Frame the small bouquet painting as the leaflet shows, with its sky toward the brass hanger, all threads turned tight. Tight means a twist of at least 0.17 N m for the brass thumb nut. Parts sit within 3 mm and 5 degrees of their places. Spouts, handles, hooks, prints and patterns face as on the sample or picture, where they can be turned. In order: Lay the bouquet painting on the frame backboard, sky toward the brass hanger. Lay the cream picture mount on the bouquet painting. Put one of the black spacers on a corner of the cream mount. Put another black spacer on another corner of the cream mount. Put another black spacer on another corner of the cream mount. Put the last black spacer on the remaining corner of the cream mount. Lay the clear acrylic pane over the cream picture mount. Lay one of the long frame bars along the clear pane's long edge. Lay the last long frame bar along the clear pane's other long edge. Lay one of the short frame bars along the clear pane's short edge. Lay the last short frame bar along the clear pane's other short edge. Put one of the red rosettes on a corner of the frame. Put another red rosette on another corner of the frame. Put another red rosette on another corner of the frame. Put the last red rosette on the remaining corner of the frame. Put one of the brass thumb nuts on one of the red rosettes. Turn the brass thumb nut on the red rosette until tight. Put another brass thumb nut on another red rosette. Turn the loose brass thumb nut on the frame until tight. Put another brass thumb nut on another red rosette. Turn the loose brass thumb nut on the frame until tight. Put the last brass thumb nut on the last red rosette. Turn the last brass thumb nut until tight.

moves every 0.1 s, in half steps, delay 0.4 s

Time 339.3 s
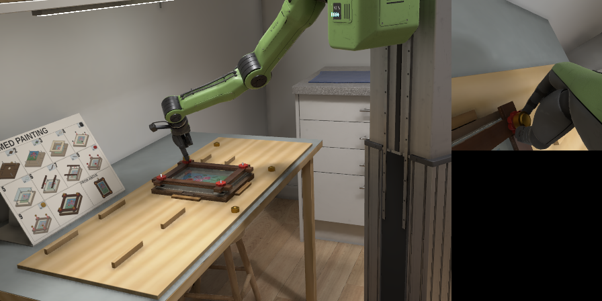C517 R454638693521598500502500600009t514530624i515563625m507544563r490542556e513562663

hold
R500498500499474496500t503511497i502489497
R498498499499446491500t501504499i501496499
R498498499499424491500t499499500i500501500
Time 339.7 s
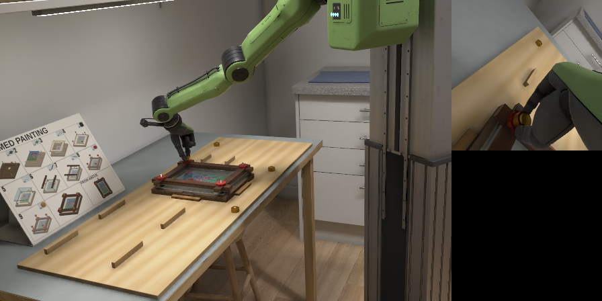C517 R454638693516599495532500595009t514530624i515563625m507544563r490543556e504557658

R498498499500410492500t499498500i500502500
R499500497501404490500t499498500i500503500
R500502494504400489500
R499502491507398490500
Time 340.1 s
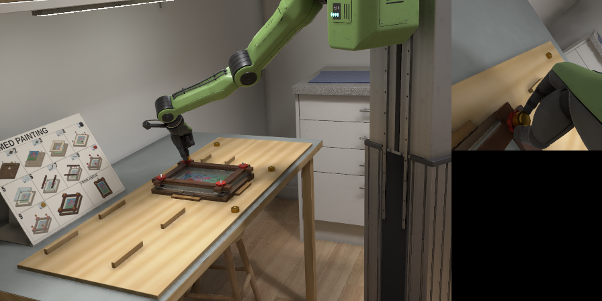C517 R454638693522598501498500600011t516529624i515564625m507544562r490543556e514563664

R500504492512400489500i500501500m500499502r500499502
R502504492516400490500t500499500m500499506r500499505
R504504493517400493500t500499500i500501500m500499507r500499505
R506502494520402496500m500500506r500499505
